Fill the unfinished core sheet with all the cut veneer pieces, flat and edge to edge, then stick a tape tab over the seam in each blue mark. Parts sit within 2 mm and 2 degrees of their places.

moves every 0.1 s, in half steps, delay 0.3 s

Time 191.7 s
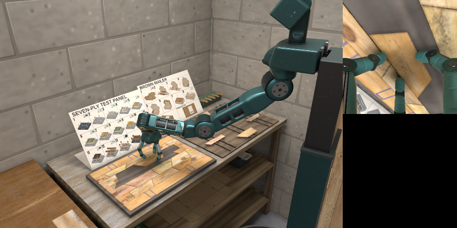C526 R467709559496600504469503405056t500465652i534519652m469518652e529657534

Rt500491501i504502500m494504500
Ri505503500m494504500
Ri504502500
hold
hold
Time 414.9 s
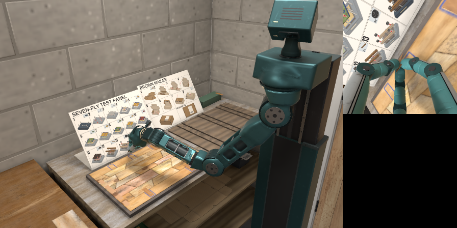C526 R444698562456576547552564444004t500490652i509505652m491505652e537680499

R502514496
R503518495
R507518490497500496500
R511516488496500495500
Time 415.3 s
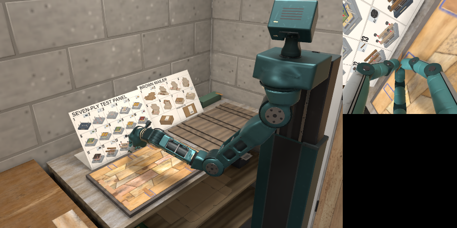C526 R444699562456576547552565444004t500490652i509505652m491505652e538680499

R511514488493500492500
R510514489491500491500
R506510492489500490500
R505506496489500490500
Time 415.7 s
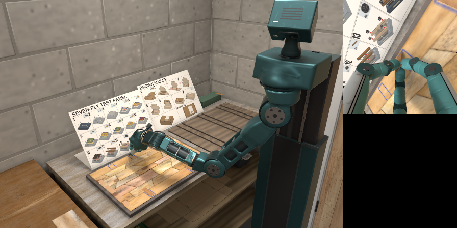C526 R445703559458578545554562443004t500490652i509505652m491505652e539681498

R504502497492500494500
hold
R500500500
hold
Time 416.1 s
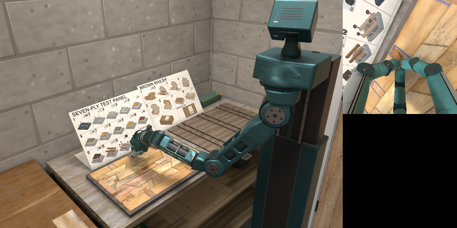C526 R447705558463584539558554439004t500490652i509505652m491505652e537680499

hold
R502500501500498500500
R502500501499498497500
R502504501490498488500
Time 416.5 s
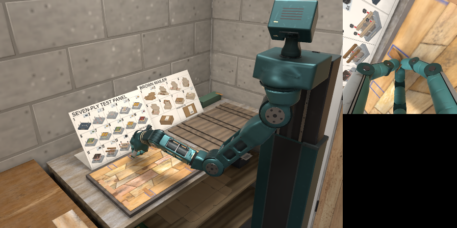C526 R447705558464585539558553438004t500490652i509505652m491505652e537680499

R499506502480500478500
R495508504468500470500
R493508505462500465500
R494506508462500465500
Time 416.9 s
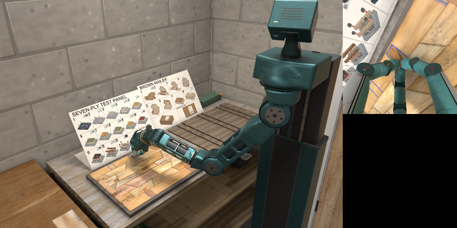C526 R447706558468589534562546436004t500490652i509505652m491505652e534677502

R495506506467500467500
R495504506473500473500
R495502504479500480500
R499502502486500488500
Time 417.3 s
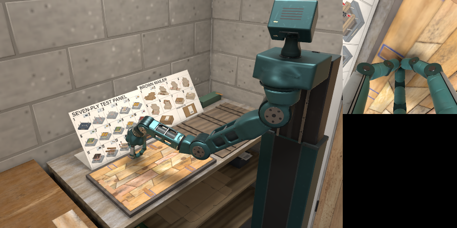C526 R447708558493599509569511428004t500490652i509505652m491505652e520657512

Re478418516
R504504497498500499500i500499500m500499500e489452508
Ri500499500m500499499e495478502
Ri500499500m500499499
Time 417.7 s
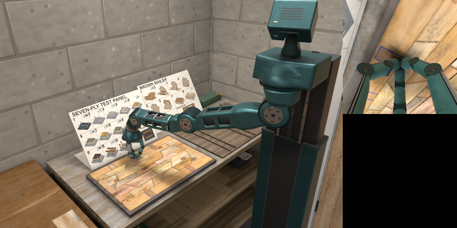C526 R446708559505600495569493428004t500490652i509505652m491505652e512633518

Ri500499500m500499500
Rt500501500i500499500m500499500
R499502502e506524496
R499502502504500502500e517570489
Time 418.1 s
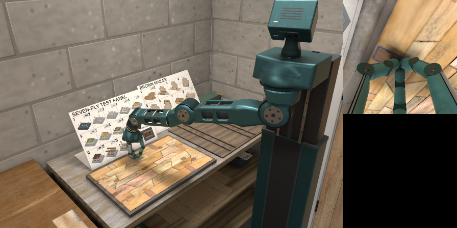C526 R447709558506600495569492428004t500490652i509505652m491505652e511630519

R504502497503500504500i499499499m502499499e524590483
R505506494503500504500e518562491
R504508497
R501508498
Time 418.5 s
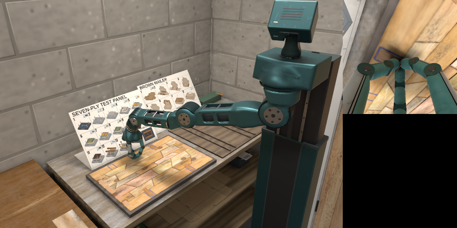C526 R446709559505600496569494428004t500490652i509505652m491505652e513637518

R501510498
hold
Rm500500501
Rt500499500m500500501
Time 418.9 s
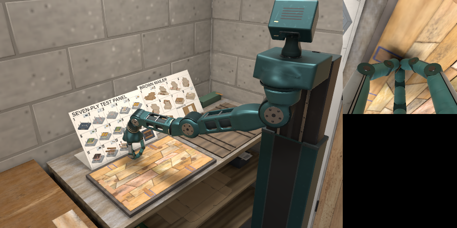C526 R447709559503600497569496428003t500490652i508505651m492505652e515644516

Ri501500500m499500500
Rt500498500i502501500m499501499
Rt500497500i503502500m498501499
Rt500496501m497502500
Rt500489501i509505501m492504500
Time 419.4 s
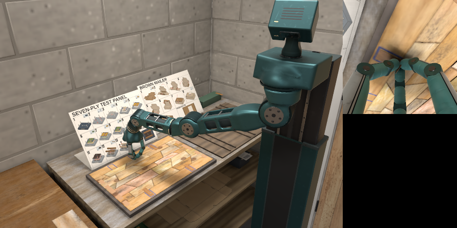C526 R447709559503600497569496428003t500490651i508505651m491505652e515644516

Rt500482502i516509502m489506501
Rt500479503i519511503
Rt500481503i519511503m494504501
Rt500485503i518510503m496502501
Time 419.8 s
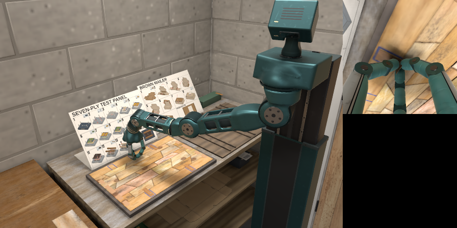C526 R446710558503600497569496428011t500487650i511506650m486508651e515645516

Ri506504502
Ri496498500
Rt500495502i493496500
Rt500497503i494497500
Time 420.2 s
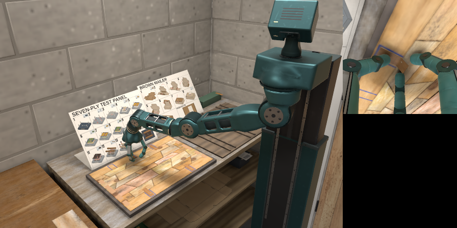C526 R446709558503600498569497428040t500471651i528516652m479512652e515645516

Rt500498503i497498500
hold
Rt500499502
R505510498t500499501
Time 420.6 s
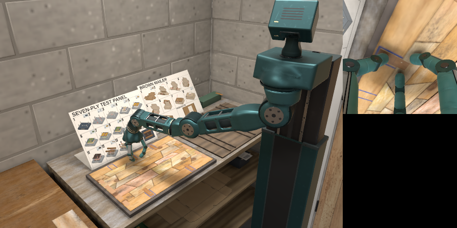C526 R446709558502600498569497428039t500470652i524514653m478513653e515645516

R506510496497500496500t500499501
R508510493496500495500t500500501
R514510487493500492500t500501500
R518510482491500491500t500503500
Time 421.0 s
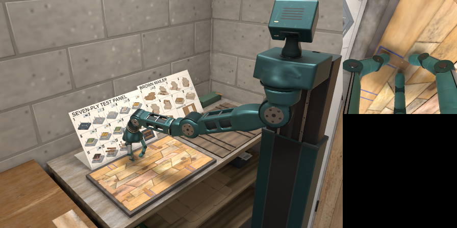C526 R446709559502600498569497428037t500471654i522513653m478513653e515645516

R521512477491500491500t500504499
R523512478t500504499
R520512479t500504499
R518512482t500503499
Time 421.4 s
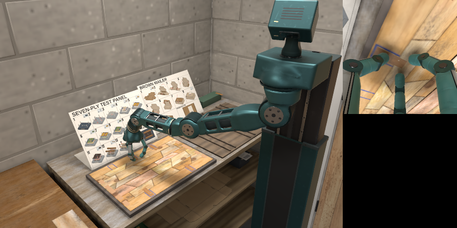C526 R448708557505600495569493428037t500470654i522513653m478513653e515646516

R514510487
R509510491
Rt500501500
R504506493
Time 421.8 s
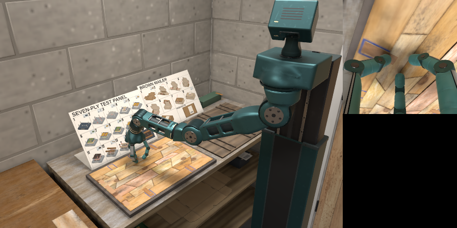C526 R451709554506600494569491428034t500475652i522513653m478513653e519654514

R504498493
R503488495
R501474498t500499500
R501466498
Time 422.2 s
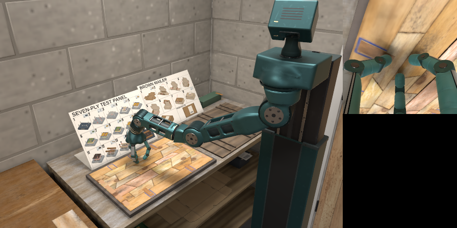C526 R452709553506600494569491428034t500476652i522513653m478513653e519654513

R500464500
R500470500
R500480500
R500490500
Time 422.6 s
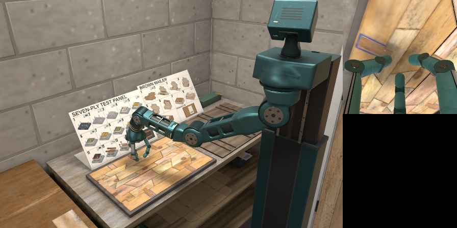C526 R452703552507599493569490428034t500475652i522513653m478513653e518653513

R500494500
hold
hold
hold
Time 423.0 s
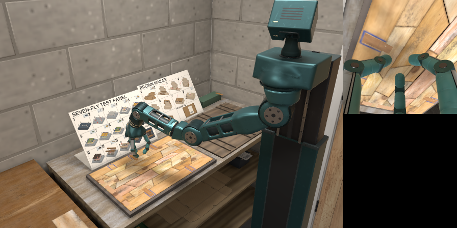C526 R452699552507599493569490429034t500475652i522513653m478513653e518652514

hold
B498500500
B492500500
B482500500
B471500501
